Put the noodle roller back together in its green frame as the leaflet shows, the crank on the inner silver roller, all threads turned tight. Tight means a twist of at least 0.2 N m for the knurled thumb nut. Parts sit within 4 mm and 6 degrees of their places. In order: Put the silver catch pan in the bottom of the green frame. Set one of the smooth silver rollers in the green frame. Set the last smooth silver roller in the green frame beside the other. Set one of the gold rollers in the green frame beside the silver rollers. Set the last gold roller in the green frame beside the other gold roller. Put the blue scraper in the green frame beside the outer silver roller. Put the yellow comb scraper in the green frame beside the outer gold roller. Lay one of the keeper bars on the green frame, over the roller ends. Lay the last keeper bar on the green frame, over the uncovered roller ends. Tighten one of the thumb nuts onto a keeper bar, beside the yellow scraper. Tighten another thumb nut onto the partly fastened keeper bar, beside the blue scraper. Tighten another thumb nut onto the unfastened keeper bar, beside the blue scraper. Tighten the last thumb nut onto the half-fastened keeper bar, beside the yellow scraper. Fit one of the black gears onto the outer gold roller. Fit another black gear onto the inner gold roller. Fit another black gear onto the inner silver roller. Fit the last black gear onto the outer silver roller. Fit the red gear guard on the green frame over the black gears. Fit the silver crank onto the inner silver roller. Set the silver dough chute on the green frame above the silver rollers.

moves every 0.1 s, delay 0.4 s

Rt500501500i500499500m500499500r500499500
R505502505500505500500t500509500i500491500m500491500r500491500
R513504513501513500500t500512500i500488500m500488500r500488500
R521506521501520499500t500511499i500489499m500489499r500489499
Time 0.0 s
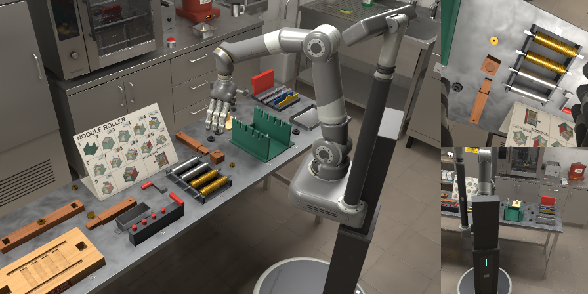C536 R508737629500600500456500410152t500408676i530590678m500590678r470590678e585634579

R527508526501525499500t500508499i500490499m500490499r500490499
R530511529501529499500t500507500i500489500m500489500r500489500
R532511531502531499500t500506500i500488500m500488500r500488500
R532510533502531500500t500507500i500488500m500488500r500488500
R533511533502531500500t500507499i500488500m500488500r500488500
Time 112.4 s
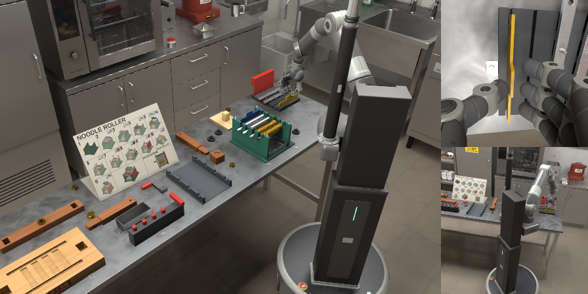C536 R603794787490599511432485572013t500481676i530517678m500517678r470517678e632663705

hold
Rt500504500i500495500m500494500r500495500
hold
R500500500t500504500i500495500m500494500r500495500
Rt500504500i500495500m500494499r500495500
Rt500504500i500495500r500495500
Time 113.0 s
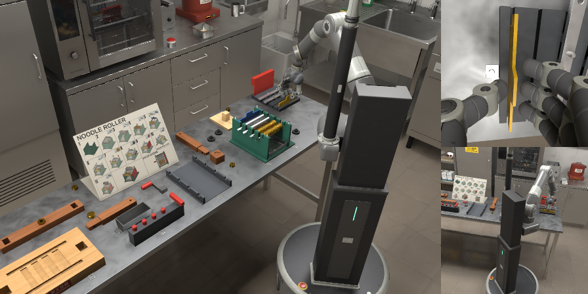C536 R603798787490599511432485572013t500481676i530517678m500517678r470517678e631666707

Rt500499500i500495500m500499500r500495500
Rt500502499i500500499m500498499r500500499
Rt500505497i500499498m500496498r500499498
Rt500510496i500498498m500494497r500498498
Ri500497499
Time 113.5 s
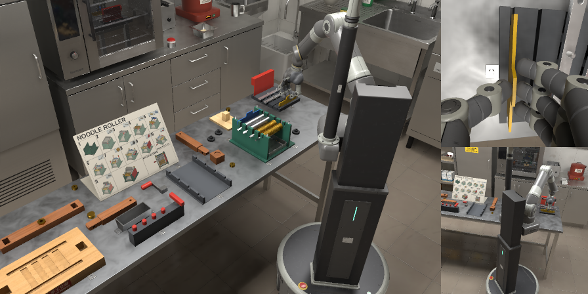C536 R603798787490599511432485572001t500486676i530510678m500510678r470510678e631666707

R500498500m500494498
R500494500m500492497
R500491500m500491497r500498500
R500490499
R500490500
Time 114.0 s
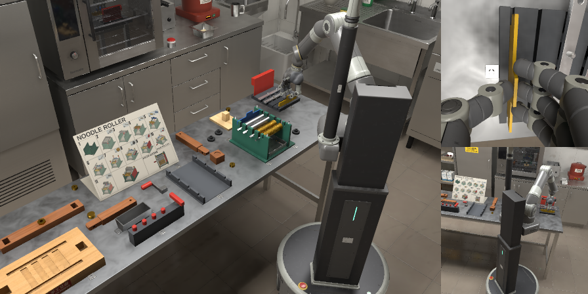C536 R603798787490599511432485572000t500488675i530507676m500511678r470507676e631666707

R500490500
R500492500
hold
hold
hold
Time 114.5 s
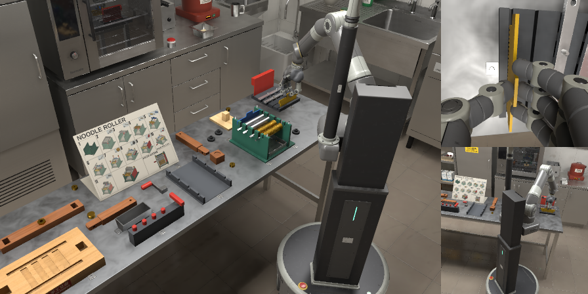C536 R603794787490599511432485572000t500488675i530506676m500511678r470506677e632663705

R497494488
R493487475
R489481464
R488479459
R487478455e498474463
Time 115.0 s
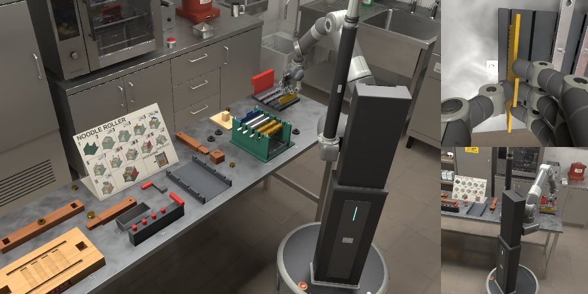C536 R603792787490599511432485572000t500488675i530506676m500511678r470506676e632663705

R486477453500499500500e499475461
R485476452
R486476452
R486476452
R486476452
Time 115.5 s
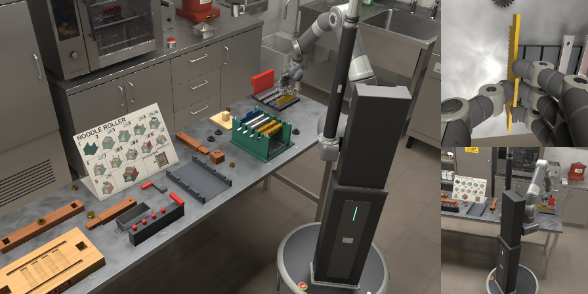C536 R597782768489599512432484571000t500488675i530506676m500511678r470506676e632650689

R486476452
R485477452500500500500
R485478452
R485481451
R485486450499499500500i500499500m500491497r500498499
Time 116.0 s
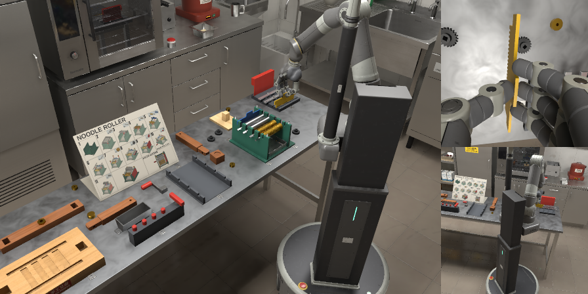C536 R589768738489599512431483571000t500488675i530506676m500511678r470506676e638636663

R484491450
R484495448
R484498447500500500500
R485500448
R485502450
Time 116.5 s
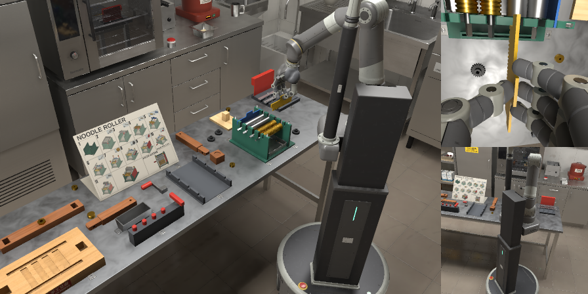C536 R582758714488598513431483570000t500488675i530506676m500511678r470506676e647632649

R487506456499499501500
R489509464
R493511476
R496511487
R498507494
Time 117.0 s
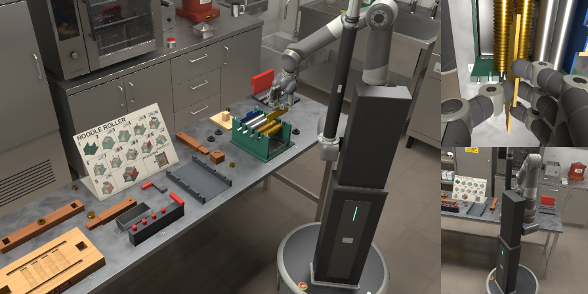C536 R573758685488598514431482570000t500488675i530505676m500510679r470505676e653631641

hold
hold
Rt500506498m500490496
hold
hold
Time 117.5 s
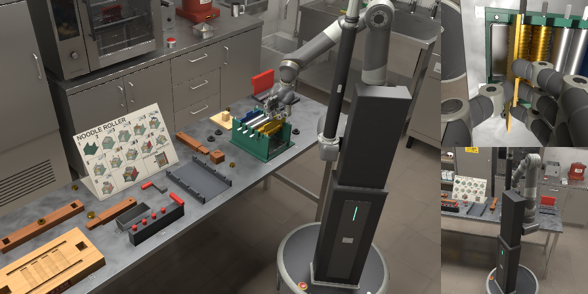C536 R570763674488598513431482570000t500488675i530505676m500510679r470505676e650631641

R501501500
R501503500
R500504500500499501500
R500505500
R500505500
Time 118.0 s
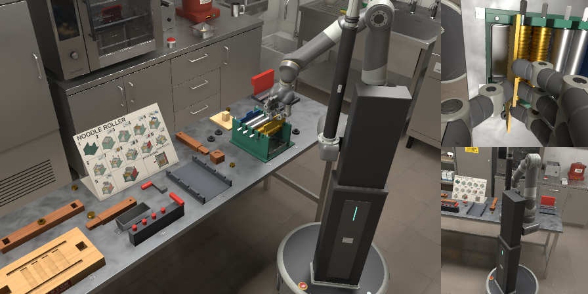C536 R570763673487598513431482570000t500488675i530505676m500510678r470505676e650631641

R500505500
R500506500
R501506500
R501505500
R500505500
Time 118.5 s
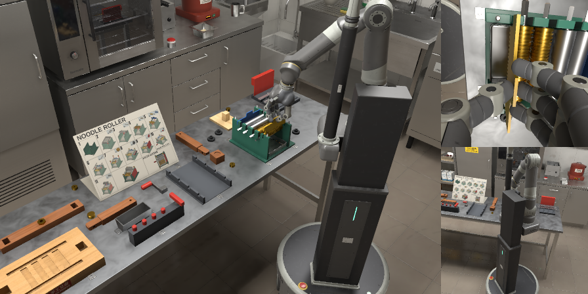C536 R570765673486598513430481569000t500488675i530505676m500510678r470505676e649631642

R500506500
R500506500
R501505500
R500505500
R500505500
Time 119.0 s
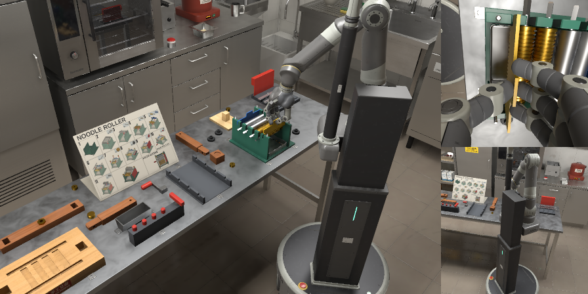C536 R570768674486598513430481569000t500488675i530505676m500510678r470505676e647632643

R500505500
R500505500
R500505499
R500506499
R501506500
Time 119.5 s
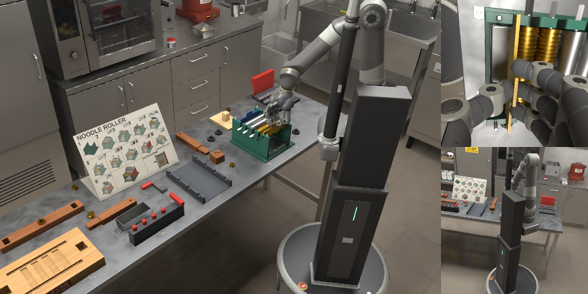C536 R570771674487598513430481569000t500488675i530505676m500510678r470505676e645632644

R501505500
R500504500
R500503500
hold
hold
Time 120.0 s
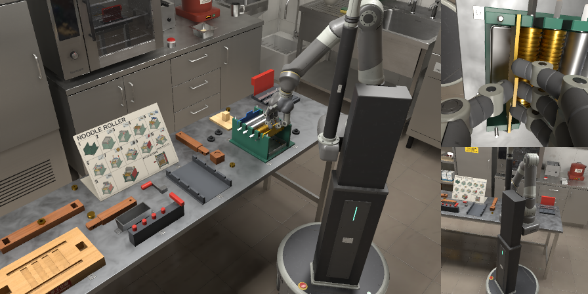C536 R570774673487598513430481569000t500488675i530505676m500510678r470505676e642633645

Rt500505498m500492497
Rt500502499m500497499r500499500
Rt500499500i500501500m500501500r500501500
Rt500498500i500503500m500502500r500503500
Rt500497500i500504500m500503500r500504500
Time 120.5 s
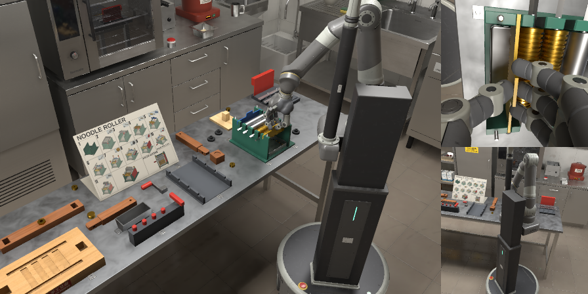C536 R570776673486598513430481569001t500487675i530505676m500511679r470505676e641633646

Rt500495500i500505500m500504500r500505500
Rt500494500i500508501m500506499r500508501
Rt500496500i500508501r500508501
Ri500506501r500506501
Ri500504501m500501500
R500499500r500502501
R501494501
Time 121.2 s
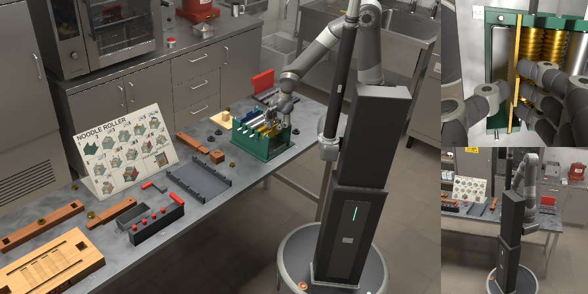C536 R570776673486598513430481569011t500482675i530512677m500516678r470512677e641633646

R501488503t500495500i500506500m500504500r500506500
R502483510t500494500m500505500r500506500
R503481519
R504483530
R506487538499500499500
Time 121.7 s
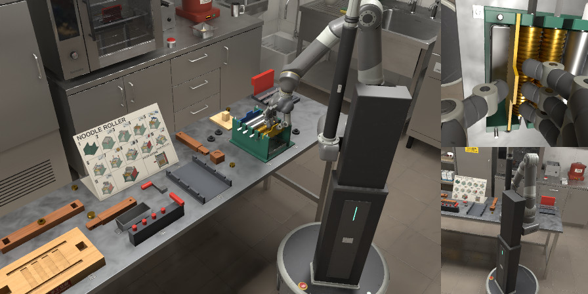C536 R570774674487598513430481569014t500481675i530517678m500518678r470517678e642633646

R507492545
R508495549499501499500
R508498550500501499500
R508500551500501499500
R508504551500500499500e483507521
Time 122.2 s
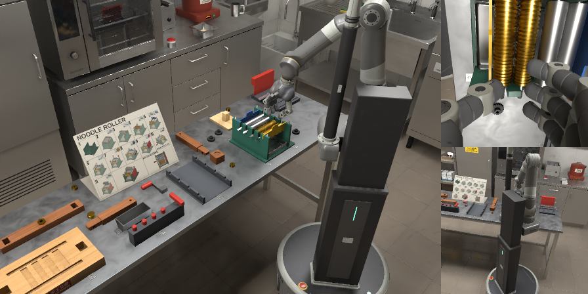C536 R572765689487598512430482569025t500475675i530523678m500523678r470523678e647632645

R509507550500500499500
R508511548500501499500
R509513549500501499500
R508514549
R508515549500500499500
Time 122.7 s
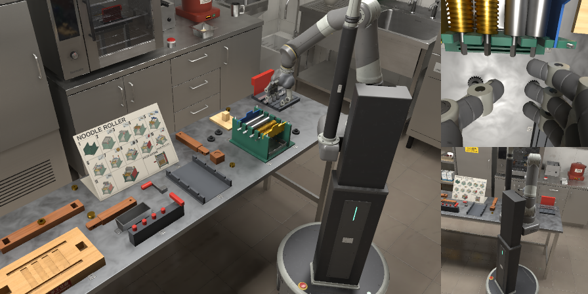C536 R576766716489599510430485570025t500475675i530523678m500523678r470523678e640634655

R508515548
R508515548500501500500
R508515548500501500500
R508515548
R507515548500500499500
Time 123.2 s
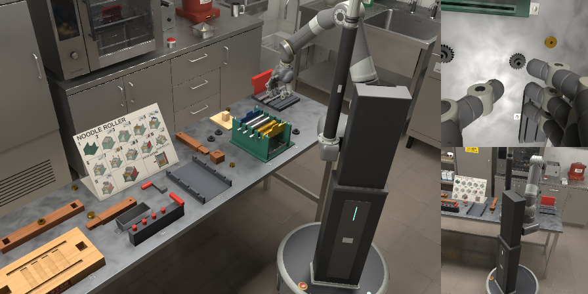C536 R581773743491599509430488571025t500475675i530523678m500523678r470523678e632642672

R507515549500501499500
R508515549
R509515548500500500500
R508514545500500500500
R506514542
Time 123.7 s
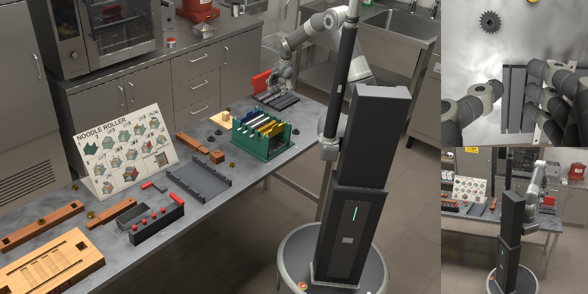C536 R585782770493599507431490571025t500475675i530523678m500523678r470523678e627654692

R506512536501500499500
R505510528
R502506516
hold
hold
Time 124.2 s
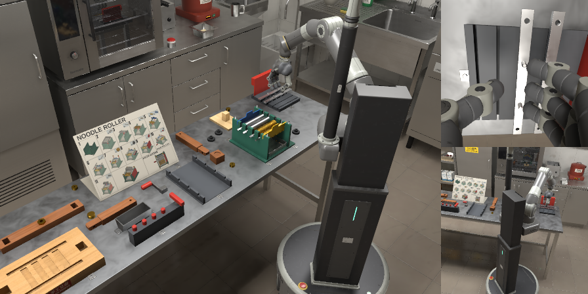C536 R589790795494600506431491572025t500475675i530523678m500523678r470523678e626671710

R500499499500500500500
hold
hold
R500510500
R500520500
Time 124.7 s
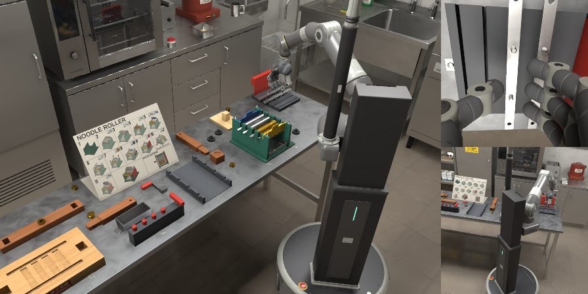C536 R590792801494600506431492572025t500475675i530523678m500523678r470523678e626678714

R500524501500501501500
R500522500
R501516500e495508503
R501511500e495506501
R499505500e499503501
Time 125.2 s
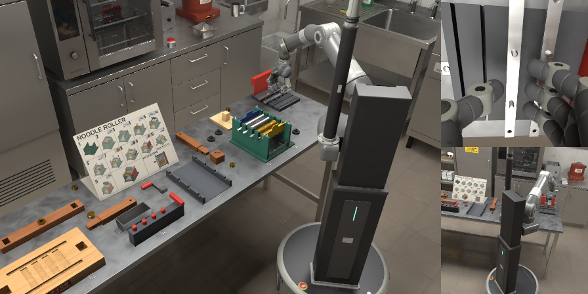C536 R590798801494600506431492572025t500475675i530523678m500523678r470523678e625681716

R500502499
hold
Rt500503501i500497501m500497501r500497501
Ri500496501m500496501r500496501
Rt500504500i500496500m500495500r500496500
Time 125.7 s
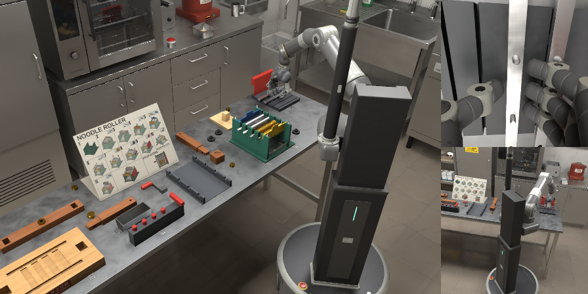C536 R590804801494600506432491572024t500475675i530522678m500522678r470522678e624685717

Rt500505500i500494500m500494500r500494500
Rt500505500i500494500m500494500r500494500
R500501500t500499500m500499500
Rt500504499i500498499m500497499r500498499
Rt500514495i500494497m500493497r500494497
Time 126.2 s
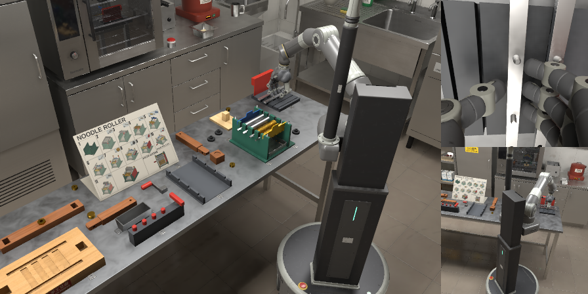C536 R590804801494600506432491572018t500478676i530519678m500519678r470519678e624685717

Rt500522490i500490495m500489495r500490495
Rt500524489i500488495m500488495r500488495
R500500500i500487495m500487495r500487495
R500495500
R500491500
R500487500
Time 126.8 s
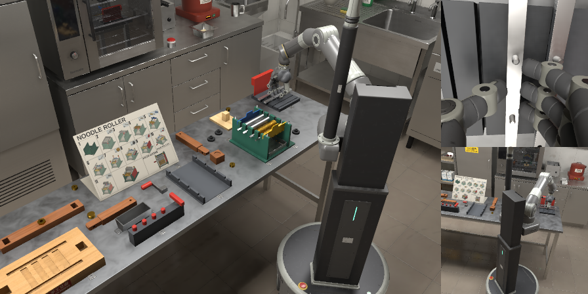C536 R590804801494600506432491572012t500481675i530516678m500516678r470516678e624685717

R500487500
R500488500
R500489500
R500492500
hold
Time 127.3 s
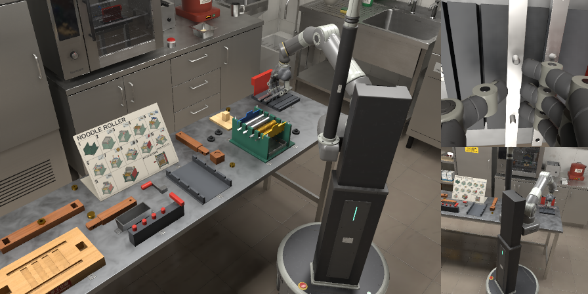C536 R590801801494600506432491572012t500481675i530516678m500516678r470516678e624683717

hold
hold
R499496490500495499500
R496492479500490499500
R494488470500487499500
R493487466500485499500
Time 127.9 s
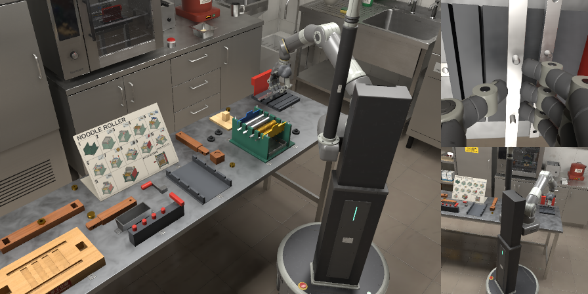C536 R590797801494600506432491572012t500481675i530516678m500516678r470516678e625681716

R492486463499483499500
R492485461499482499500
R493485460499482499500
R492485460499482499500
R492485461499482499500
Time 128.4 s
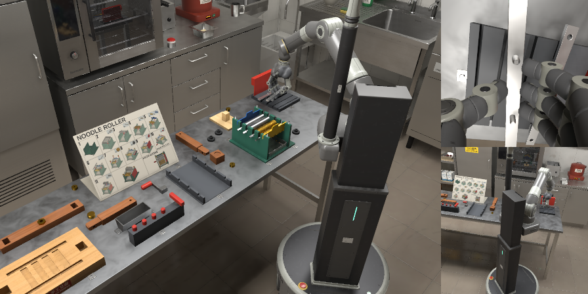C536 R587793789494600506419492558012t500481675i530516678m500516678r470516678e626671709

R491485460499482499500
R491485460499482499500
R492485460499482499500
R492485460499482500500
R492485460499482500500
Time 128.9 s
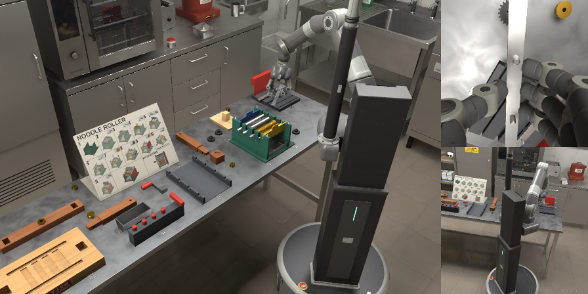C536 R583785768494600503404493527012t500481675i530516678m500516678r470516678e629657698

R492485461499482499500
R491485461498481499500
R491486461498482500500
R492486461499482500500
R492485460499482500500
